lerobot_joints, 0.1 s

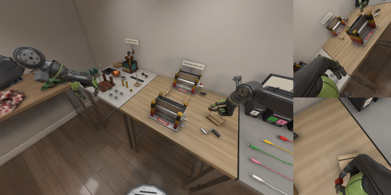R joints 95 63 -106 87 89 -66 125, 548 -361 79, 29 61 -73, 1 -77 -64, 5, tips 16 33 123, 15 61 125, 7 45 63, -10 42 56, -22 42 51. L joints 102 75 -87 104 110 -69 -22, 451 307 232, 0 0 -100, -64 77 0, 36, tips 15 -21 125, 24 -72 125, 6 -73 126, -10 -41 66, -21 -39 60. Torso joints 434. Base. Camera 106 6 549, 74 6 -67, 8 -100 0
{"right_j1.pos": 95.1, "right_j2.pos": 62.8, "right_j3.pos": -105.6, "right_j4.pos": 86.7, "right_j5.pos": 88.5, "right_j6.pos": -65.7, "right_j7.pos": 124.8, "right_grip.pos": 5, "right_thumb_x.pos": 15.5, "right_thumb_y.pos": 33.0, "right_thumb_z.pos": 123.4, "right_index_x.pos": 15.5, "right_index_y.pos": 61.0, "right_index_z.pos": 124.9, "right_middle_x.pos": 6.7, "right_middle_y.pos": 44.7, "right_middle_z.pos": 62.8, "right_ring_x.pos": -9.9, "right_ring_y.pos": 41.6, "right_ring_z.pos": 56.4, "right_little_x.pos": -21.8, "right_little_y.pos": 41.7, "right_little_z.pos": 51.0, "left_j1.pos": 102.3, "left_j2.pos": 75.2, "left_j3.pos": -86.5, "left_j4.pos": 103.9, "left_j5.pos": 110.1, "left_j6.pos": -69.2, "left_j7.pos": -21.6, "left_grip.pos": 38, "left_thumb_x.pos": 15.3, "left_thumb_y.pos": -20.9, "left_thumb_z.pos": 124.7, "left_index_x.pos": 24.3, "left_index_y.pos": -72.0, "left_index_z.pos": 125.3, "left_middle_x.pos": 6.5, "left_middle_y.pos": -72.6, "left_middle_z.pos": 125.5, "left_ring_x.pos": -9.9, "left_ring_y.pos": -40.7, "left_ring_z.pos": 65.5, "left_little_x.pos": -21.5, "left_little_y.pos": -39.1, "left_little_z.pos": 59.6, "t1.pos": 433.7, "forward.pos": 0.0, "left.pos": 0.0, "turn_left.pos": 0.0}

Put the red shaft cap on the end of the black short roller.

{"right_j1.pos": 92.5, "right_j2.pos": 67.9, "right_j3.pos": -103.9, "right_j4.pos": 93.6, "right_j5.pos": 91.4, "right_j6.pos": -58.7, "right_j7.pos": 127.1, "right_grip.pos": 0, "right_thumb_x.pos": 16.4, "right_thumb_y.pos": 42.1, "right_thumb_z.pos": 120.5, "right_index_x.pos": 17.4, "right_index_y.pos": 52.0, "right_index_z.pos": 121.7, "right_middle_x.pos": 6.6, "right_middle_y.pos": 44.3, "right_middle_z.pos": 63.3, "right_ring_x.pos": -10.0, "right_ring_y.pos": 43.6, "right_ring_z.pos": 55.4, "right_little_x.pos": -21.3, "right_little_y.pos": 41.3, "right_little_z.pos": 51.1, "left_j1.pos": 102.3, "left_j2.pos": 75.2, "left_j3.pos": -86.5, "left_j4.pos": 103.9, "left_j5.pos": 110.1, "left_j6.pos": -69.2, "left_j7.pos": -21.6, "left_grip.pos": 38, "left_thumb_x.pos": 15.2, "left_thumb_y.pos": -21.1, "left_thumb_z.pos": 124.7, "left_index_x.pos": 24.2, "left_index_y.pos": -71.9, "left_index_z.pos": 125.3, "left_middle_x.pos": 5.7, "left_middle_y.pos": -72.4, "left_middle_z.pos": 125.6, "left_ring_x.pos": -9.9, "left_ring_y.pos": -40.7, "left_ring_z.pos": 65.7, "left_little_x.pos": -21.3, "left_little_y.pos": -39.1, "left_little_z.pos": 59.6, "t1.pos": 433.6, "forward.pos": -0.1, "left.pos": 0.1, "turn_left.pos": 0.0}
